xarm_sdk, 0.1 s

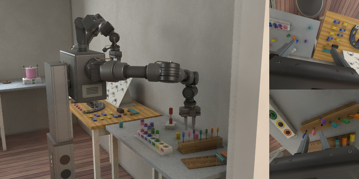R 522 -443 141, 1 1 -100, 96 -27 1, 33. L 333 160 421, 0 0 -100, 0 100 0, 110. Base. Camera -492 -1811 734, 43 88 -21, 90 -44 -2
right.set_servo_cartesian([522.3, -442.7, 140.9, 179.7, -0.7, 74.2])
right.set_gripper_position(252)
left.set_servo_cartesian([332.7, 159.6, 421.1, 180.0, 0.0, -179.9])
left.set_gripper_position(850)
base.move(0.0, 0.0, 0.0)

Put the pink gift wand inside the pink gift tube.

right.set_servo_cartesian([521.6, -443.6, 137.8, 179.9, -0.1, 74.7])
left.set_servo_cartesian([331.2, 159.4, 421.8, 180.0, 0.0, -180.0])
base.move(-0.1, 0.0, 0.0)
